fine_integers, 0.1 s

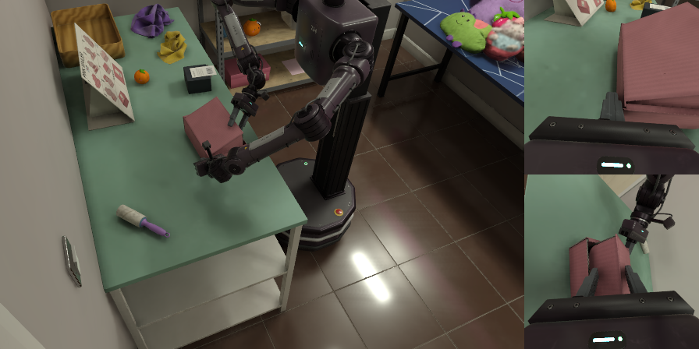R 442 42 907, 64 53 -55, 63 3 78, 48. L 599 106 834, 7 -83 -56, -100 -9 0, 0. Base. Camera 878 1194 2015, -29 -60 -75, -92 40 4
44208,4239,90676,15220,20784,13510,4844,59935,10633,83427,17096,-15662,9116,0,0,0,0

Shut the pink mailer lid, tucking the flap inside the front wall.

44318,4390,90606,16452,21646,12845,4741,59916,10625,83392,17102,-15652,9124,18,-5,3,-2
